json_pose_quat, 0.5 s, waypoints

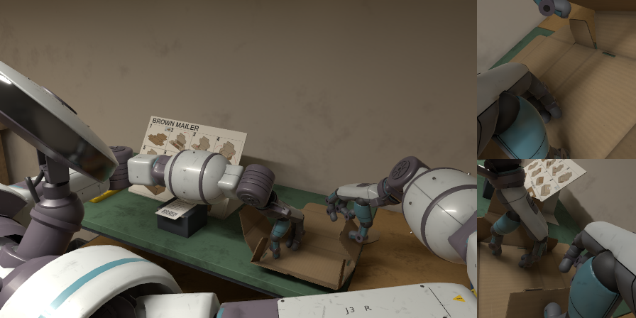R 787 -250 963, 7 19 -98, 42 88 20, 32, tips 23 22 137, 24 95 139, 8 54 93. L 752 -109 863, 0 -1 -100, -99 17 -1, 48, tips 18 -22 152, 30 -89 154, 6 -93 154. Base. Camera -108 -528 1470, 77 53 -34, 58 -82 3
{"right": {"position": [0.787, -0.250, 0.963], "rotation": [0.013, 0.220, 0.970, 0.103], "gripper": 0.032, "thumb": [0.023, 0.022, 0.137], "index": [0.024, 0.095, 0.139], "middle": [0.008, 0.054, 0.093]}, "left": {"position": [0.752, -0.109, 0.863], "rotation": [0.001, 0.646, -0.764, 0.004], "gripper": 0.048, "thumb": [0.018, -0.022, 0.152], "index": [0.030, -0.089, 0.154], "middle": [0.006, -0.093, 0.154]}, "base": [0.000, 0.000, 0.000]}

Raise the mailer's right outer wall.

{"right": {"position": [0.785, -0.222, 0.958], "rotation": [0.012, 0.220, 0.970, 0.105], "thumb": [0.024, 0.022, 0.137], "index": [0.023, 0.094, 0.139]}, "left": {"position": [0.752, -0.109, 0.844], "rotation": [-0.001, 0.647, -0.763, 0.001], "thumb": [0.022, -0.024, 0.153], "index": [0.030, -0.092, 0.155], "middle": [0.006, -0.092, 0.155]}}
